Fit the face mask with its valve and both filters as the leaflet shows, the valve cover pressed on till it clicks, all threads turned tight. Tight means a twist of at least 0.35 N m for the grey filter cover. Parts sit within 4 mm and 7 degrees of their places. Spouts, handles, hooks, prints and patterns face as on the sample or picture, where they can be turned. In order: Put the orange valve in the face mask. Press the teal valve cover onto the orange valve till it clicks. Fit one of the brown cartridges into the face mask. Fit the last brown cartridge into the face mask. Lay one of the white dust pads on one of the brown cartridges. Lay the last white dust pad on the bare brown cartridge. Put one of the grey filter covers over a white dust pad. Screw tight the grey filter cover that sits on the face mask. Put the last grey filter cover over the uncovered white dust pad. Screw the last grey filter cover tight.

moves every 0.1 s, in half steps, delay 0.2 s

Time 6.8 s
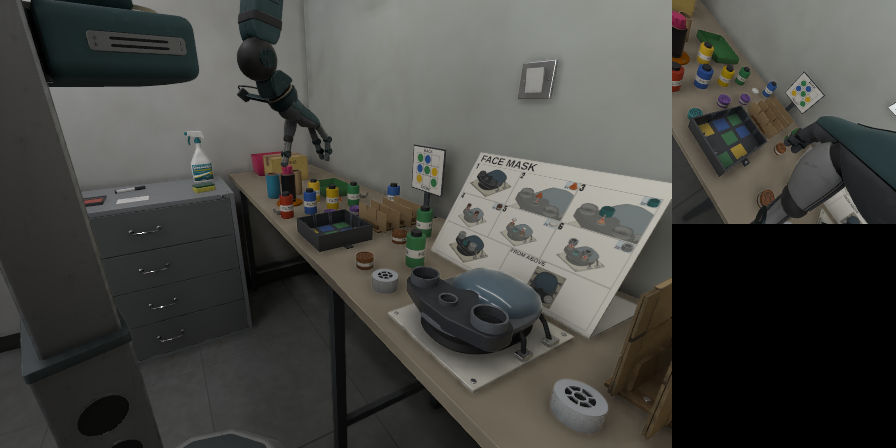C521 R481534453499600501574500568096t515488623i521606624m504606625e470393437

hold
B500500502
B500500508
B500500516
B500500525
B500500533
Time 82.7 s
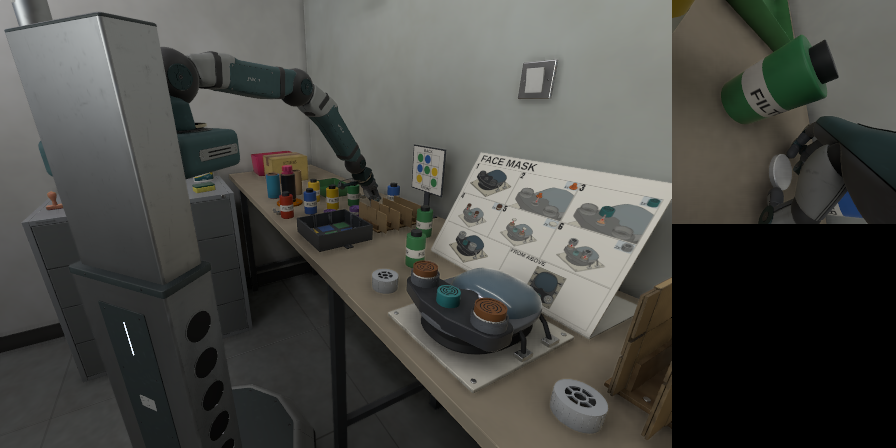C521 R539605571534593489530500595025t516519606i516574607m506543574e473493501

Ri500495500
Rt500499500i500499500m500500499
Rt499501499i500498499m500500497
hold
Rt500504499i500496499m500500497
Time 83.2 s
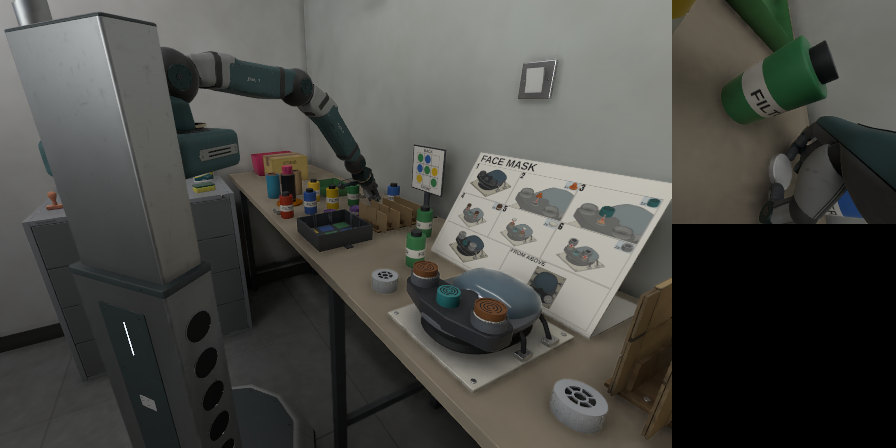C521 R539605571534593490530500595022t517520607i517571607m506543574e473493501

Rm500500497
Rm500500497
Rm500500497
R501498499m500500497
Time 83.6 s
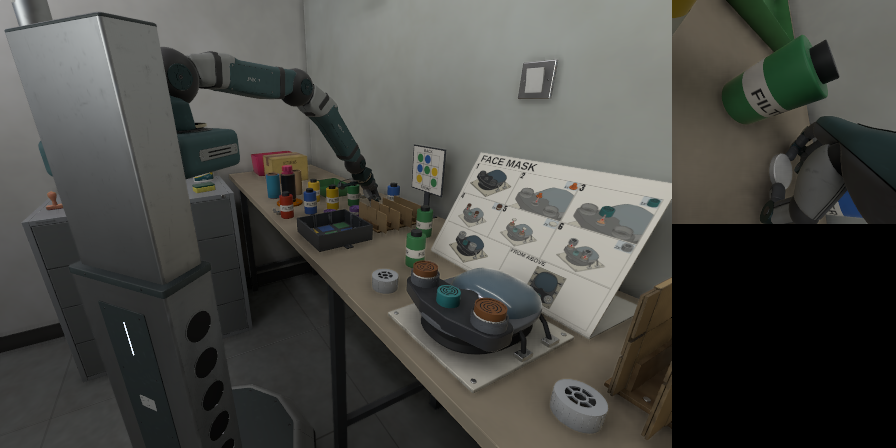C521 R539605571534593489530500595020t516522606i517571607m506544569e473493501

R501482499
R501458496m500501498
R502432483500502500500t500501500i500498500
R503414467500504500500m500500501
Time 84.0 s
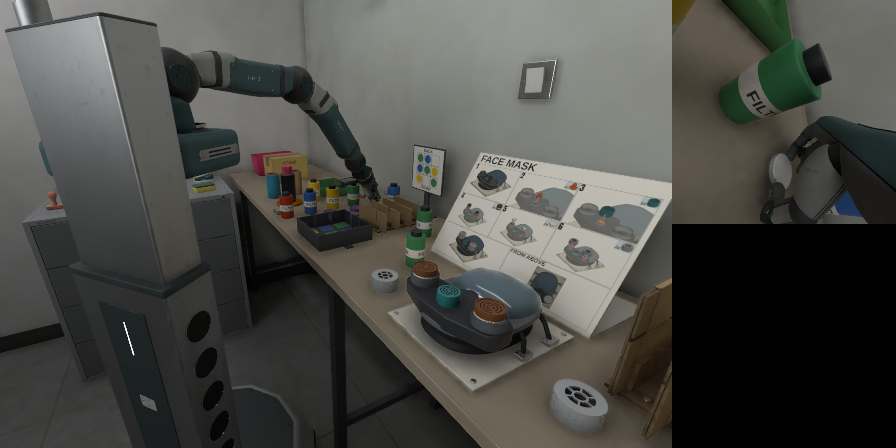C521 R539601571534593489530500595020t516522606i517571607m506544566e473489501

R506408453500506500500
R507414440499508501500
R509430426499510501500i500497499m500500501
R510450413499512501500t501502499i501495499
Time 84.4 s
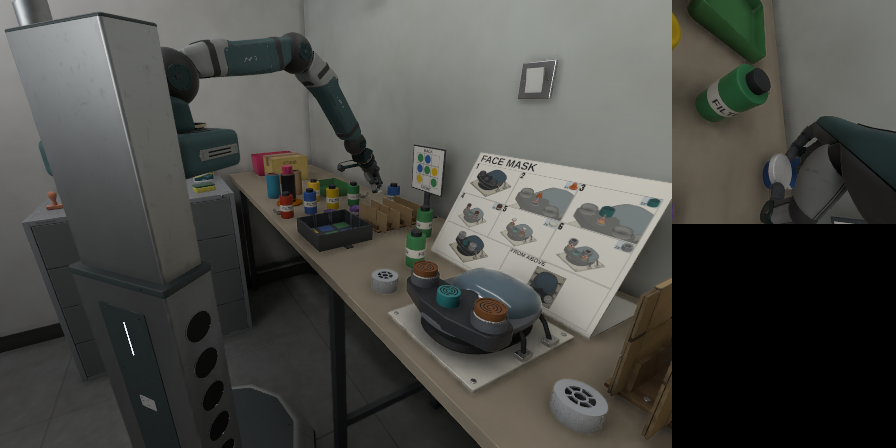C521 R540582561534593488534500594021t516522607i517571608m506544567e473467497

R511468406499512501500m500500499
R510480405500514500500t500503499
R510488405500514500500m500500498
R511494406499514501500
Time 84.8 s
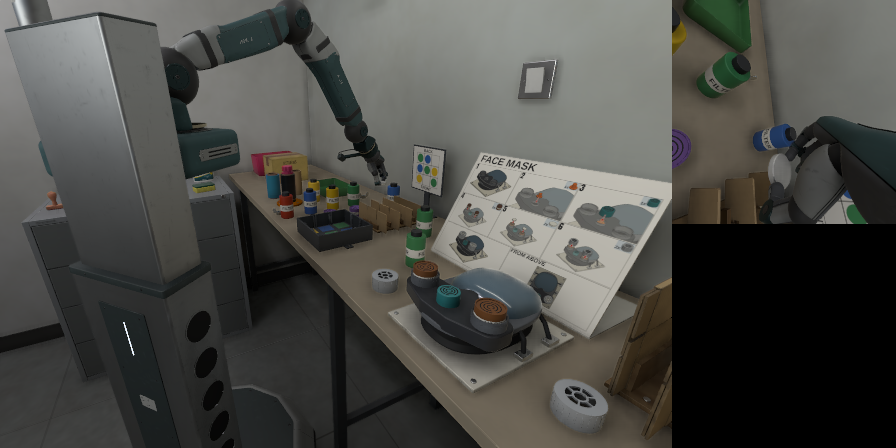C521 R541574542533593485543499591020t517522607i517571608m506544567e474453488

R511498406499514501500
R511500406500514500500t500502499i500497499
R511500406500514500500m500500501
R511500406499516501500m500500502
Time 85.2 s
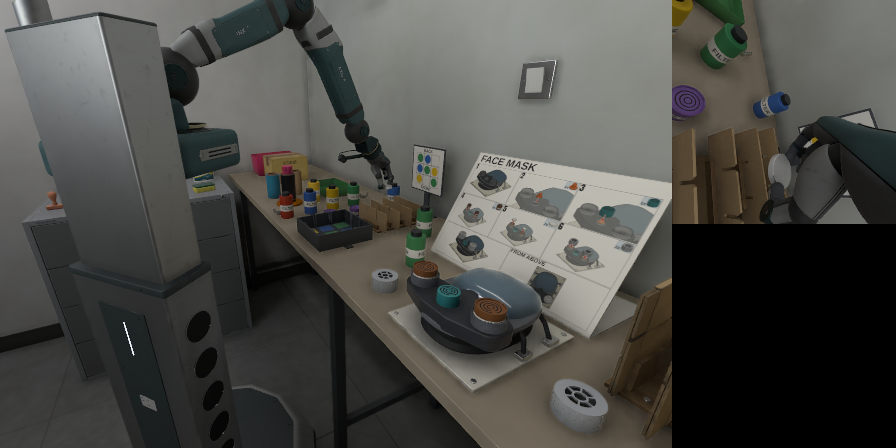C521 R543573522531593482552499585020t517522607i517571608m506544565e477447480

R511498406499516501500
R510498408500516500500
R508500406500516500500
R511500406500518500500
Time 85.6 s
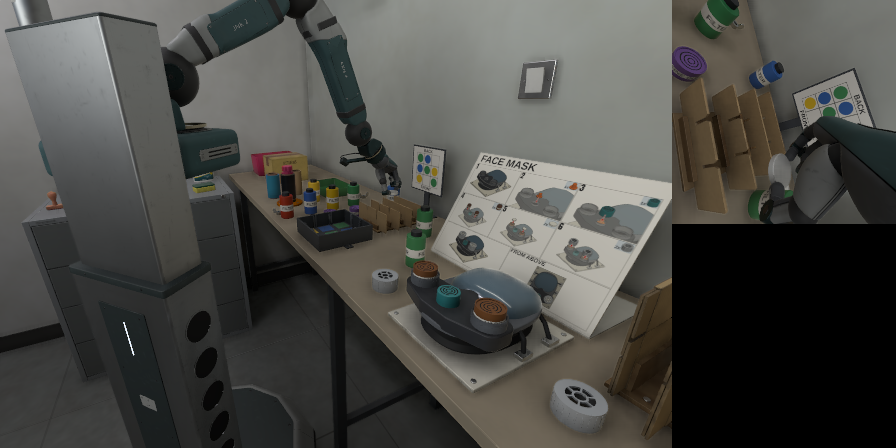C521 R544573503528594478562500579020t517522607i517571608m506544567e480444471

R511500406499518501500
R511498406499518501500
R511498406499518499500
R510498405499518499500
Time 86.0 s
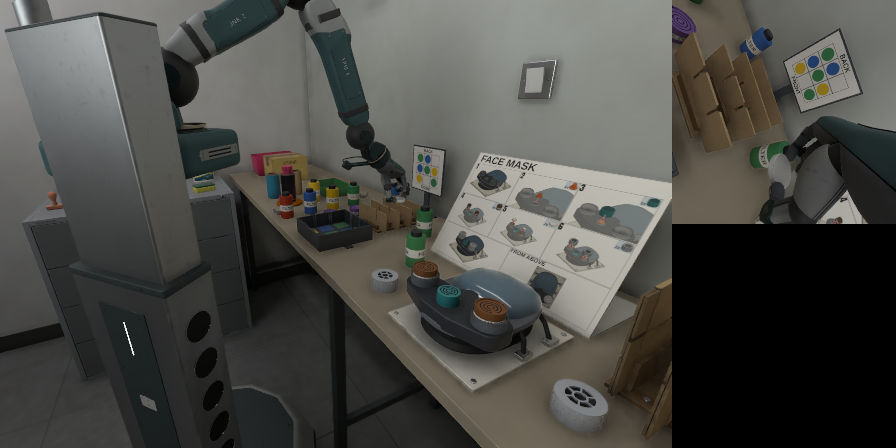C521 R546573483524594475572500570020t517522607i517571608m506544567e482442462

R510498405500518500500
R508500406500520500500
R508500406500520500500
R511500406499518501500
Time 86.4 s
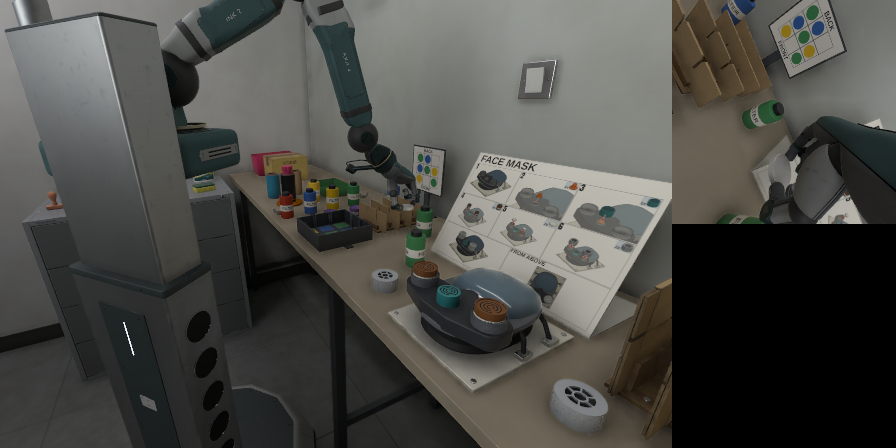C521 R548573463521594471581500559020t517522607i517571608m506544567e484440452

R510498405499518501500
R510498405499520499500
R508498406499520499500
R508500406500520500500
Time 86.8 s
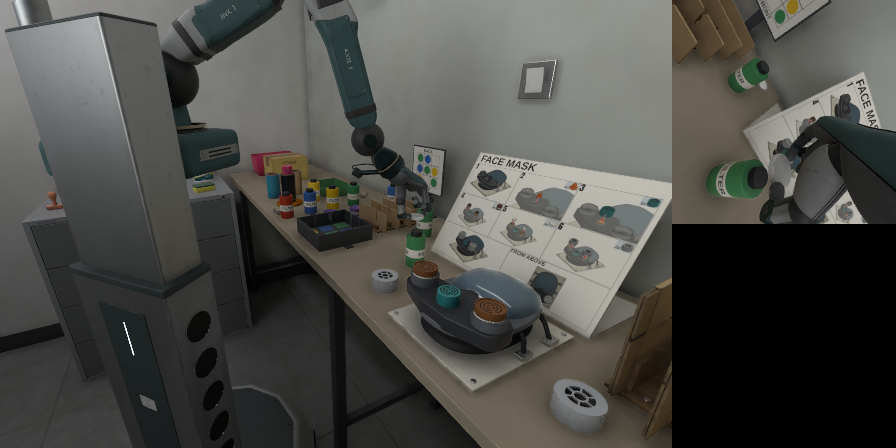C521 R550573444516593469588500547020t517522607i517571608m506544567e485440442

R508500406500518500500
R510498405500518500500
R508498404500518500500
R507498405500518500500
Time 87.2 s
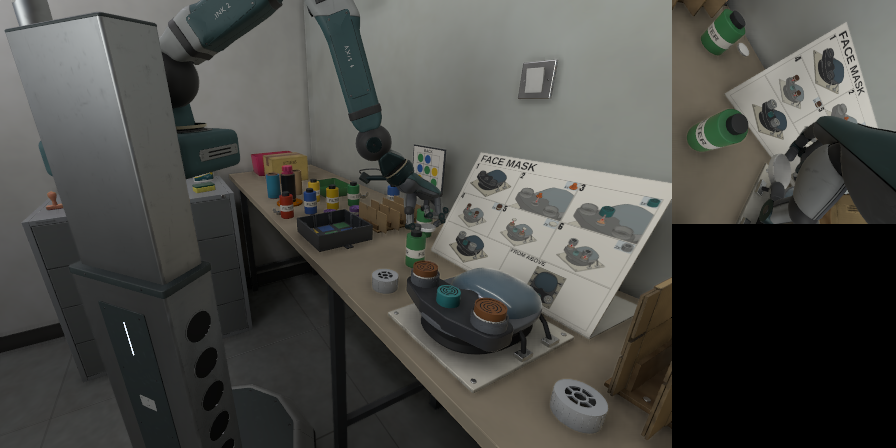C521 R552572424512594467594500533020t517522607i517571608m506544567e485441432

R508498406500518500500
R508498406499518499500
R508500406499516499500
R507500405500516500500
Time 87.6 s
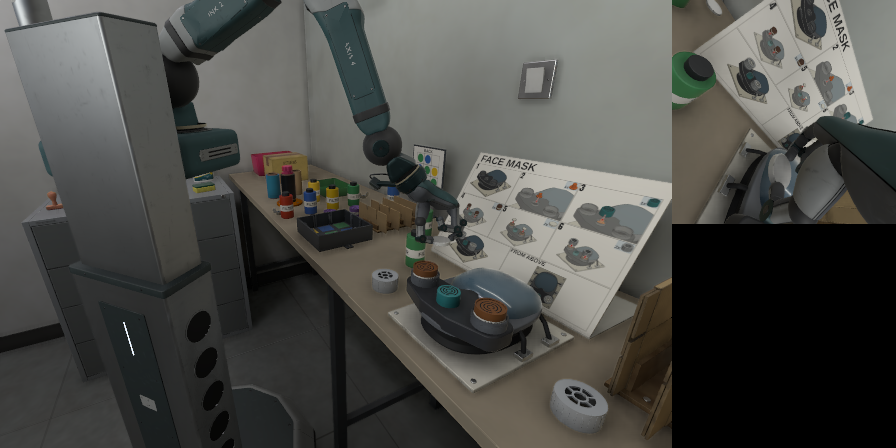C521 R553572404507594465598500520020t517522607i517571608m506544567e484442422

R507498405500516500500
R508498406500516500500t499502499i501496498
R508498406500516500500i501495498
R507498408499514499500t499503499m500500499
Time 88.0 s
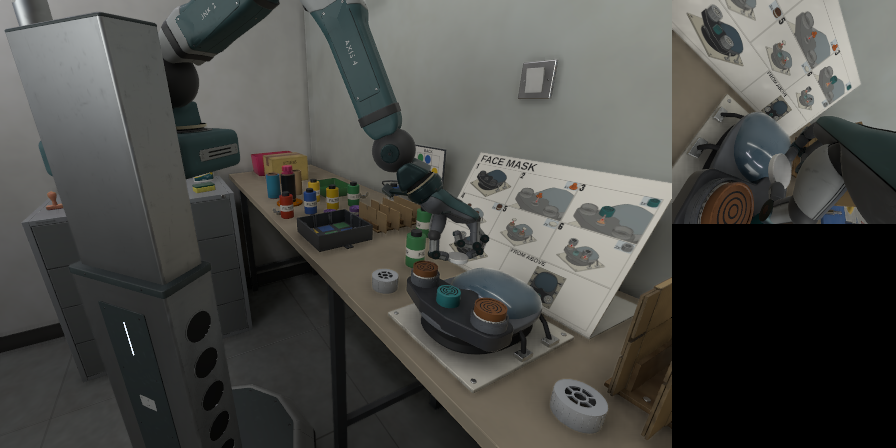C521 R555572384503594465600500508020t517522607i517571608m506544567e483446413

R507498411499514499500t500503499m500500498
R506500418500512500500
R505498436500510500500t500502499
R501498458i501496499
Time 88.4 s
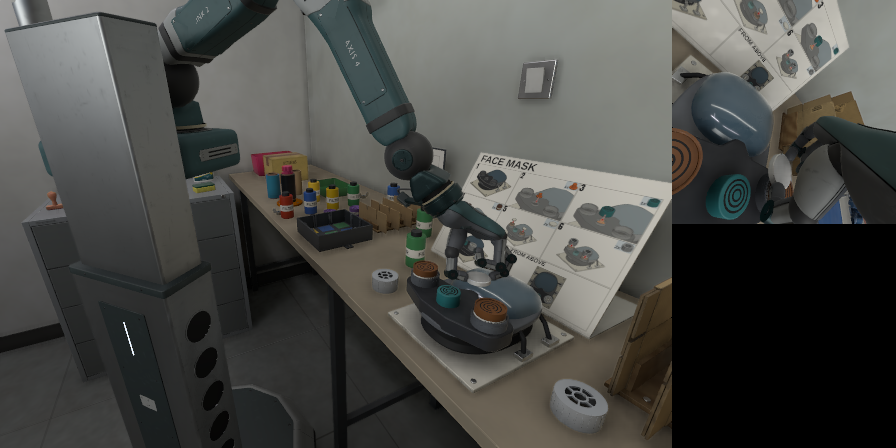C521 R557572365499593465600500497020t516522607i517570608m506544566e482450405

R501498479499502499500
R500500492i500497499m500500501
Rm500500502
hold
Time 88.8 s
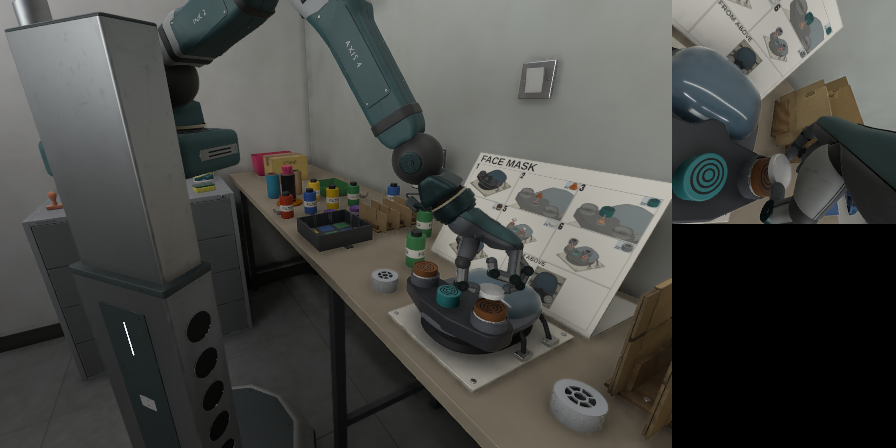C521 R557572360498593464600500494020t516522607i517571608m506544566e482451402

hold
R500510494500500500500
R501520490500502500500
R500522492
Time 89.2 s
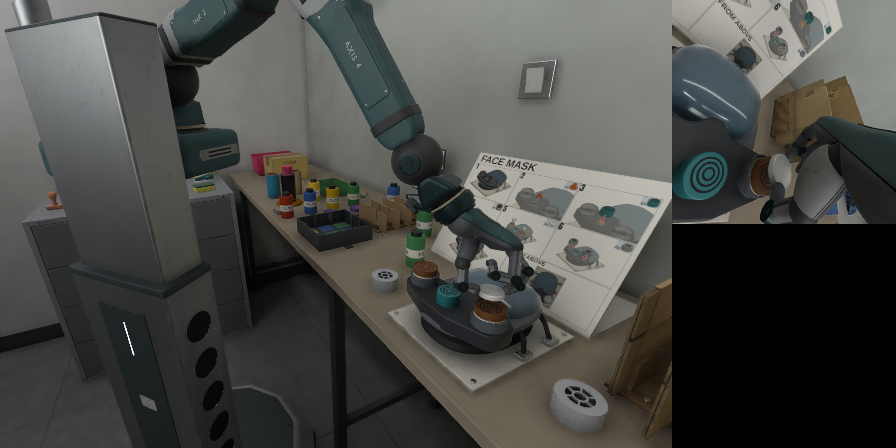C521 R557573359498593464600500494020t516522607i517571608m506544567e482452402

R501516496
R500508500
hold
hold
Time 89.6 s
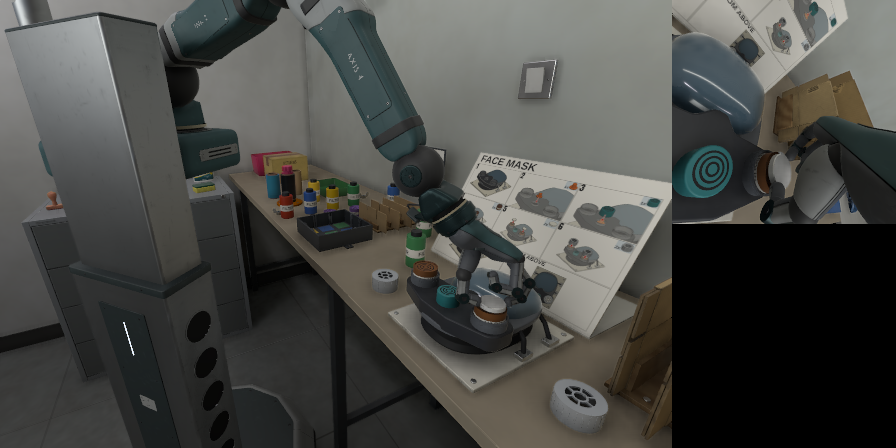C521 R557576358498593464600500494020t516522607i517571608m506544567e483455401

Rt500501500i500498500
R500498500t500499500i500499500
R500496500t500498500i500502500
R500494500t498496500i500504500
R500482500t499493501i499508500m500500502
R500464500t499495500m500500504
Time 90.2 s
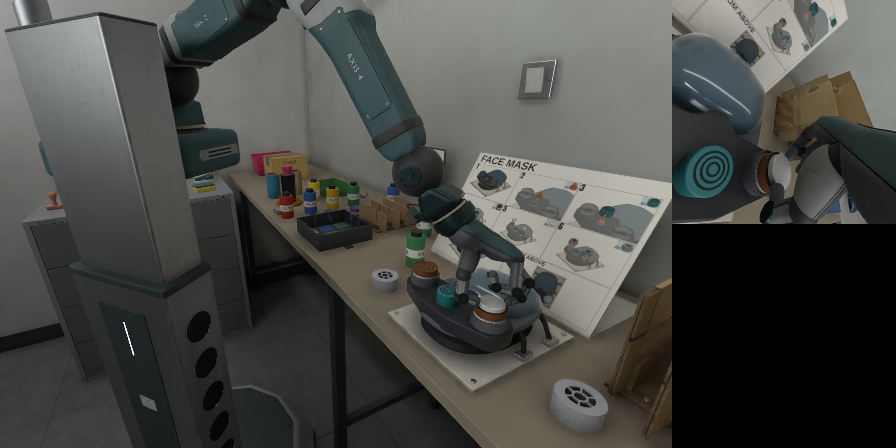C521 R557576358498593464600500494023t516521607i517572608m506544567e483455401

R500440500t500498500i499503499m500500505
R500422500m500500504
R499406501m500500503
R500396506501500501500
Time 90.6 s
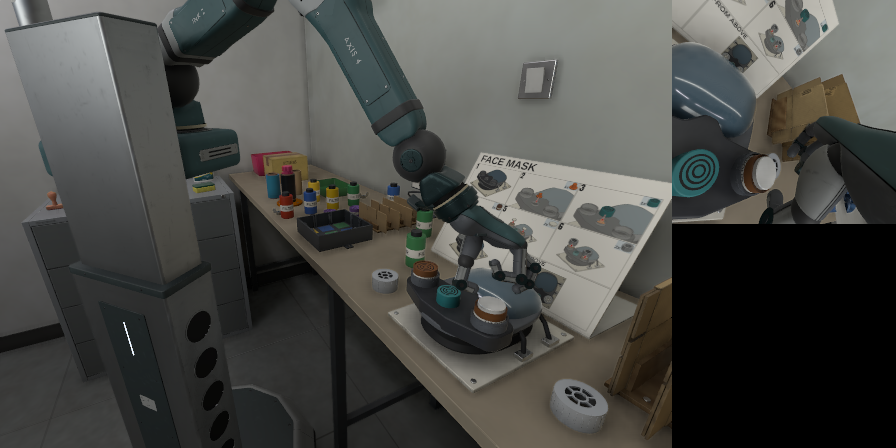C521 R557566358498593464600500494031t515515607i516579607m506544572e479446403

R505400527504500498500
R512414549507500498500
R517442576511500497500
R522470594513500495500
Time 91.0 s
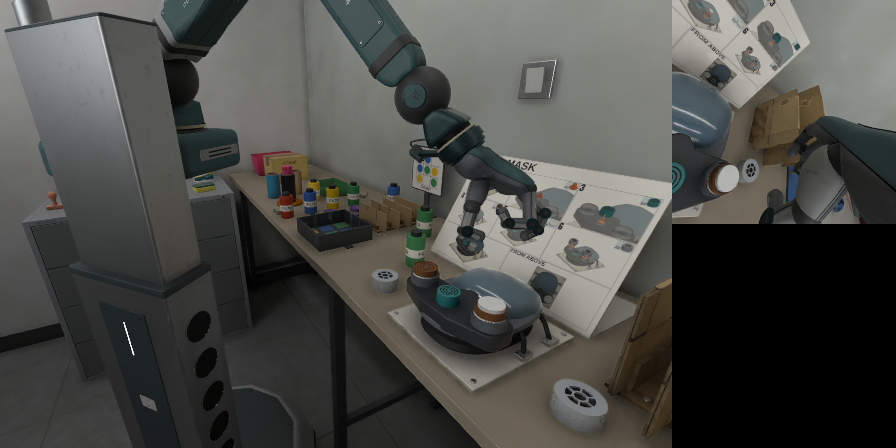C521 R558545362499594466600499494031t515516607i516578607m506544574e472433409

R525488602514500494500
R523498607515500495500
R525500608515498495500
R525500608515498495500
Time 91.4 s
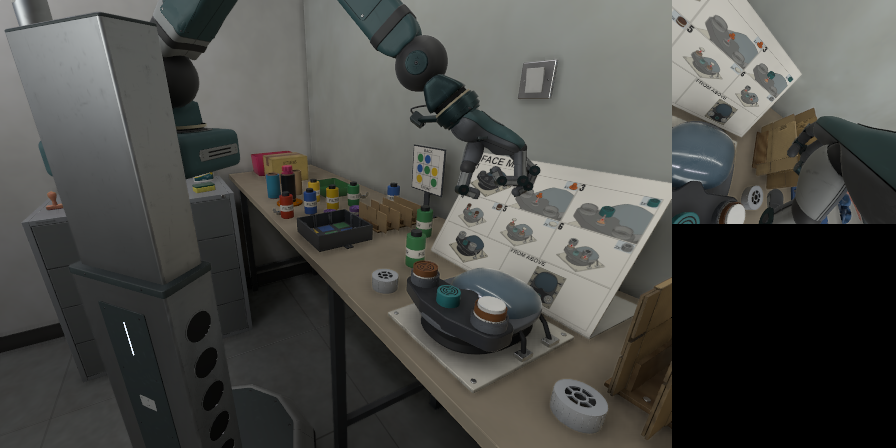C521 R563539382503597475600496494031t515516607i516578607m506544574e472429418

R525500608515498495500
R525500608516498498500
R526500609516498498500
R525500608517500497500
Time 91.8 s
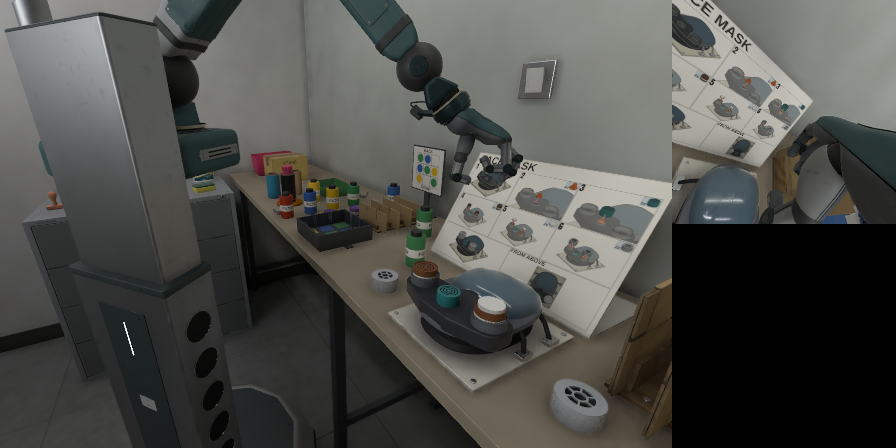C521 R568539405506599486600493494031t515516607i516578607m506544574e473428426

R523500610516500498500
R523500610516498498500
R525500608516500498500
R526500609517500499500
